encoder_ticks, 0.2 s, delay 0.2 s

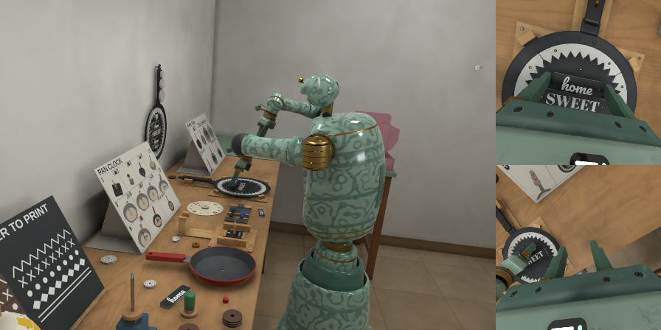R joints 120 72 -92 119 -128 106 19, 504 -346 216, 34 -3 -94, -10 -99 0, 44. L joints 98 -10 -100 73 -144 101 69, 535 -102 45, 34 9 -94, 24 -97 0, 99. Torso joints 224. Base. Camera -120 1523 631, 33 -90 -28, -93 -36 8
3412,2867,1006,3400,590,3258,2262,44,3166,1932,913,2876,412,3193,2838,99,224,0,0,2048

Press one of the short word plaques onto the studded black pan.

3412,2867,1006,3400,590,3258,2262,44,3156,1927,908,2873,406,3190,2850,89,224,0,0,2048
